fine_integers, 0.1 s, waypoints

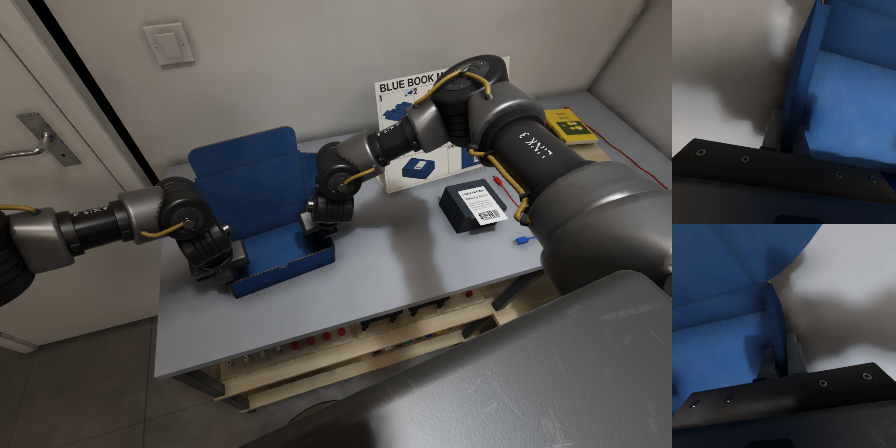R 577 -163 33, 46 2 -89, 3 -100 0, 10. L 533 76 20, 23 1 -97, 3 -100 0, 9. Base. Camera 119 -28 669, 56 -23 -80, -37 -93 0
57695,-16266,3333,-30433,-500,-7436,953,53268,7599,2012,-31175,-404,-3632,882,0,0,0

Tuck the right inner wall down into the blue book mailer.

57627,-16236,2718,-30325,-527,-7331,814,53284,7622,2006,-31173,-501,-3630,39,9,1,0
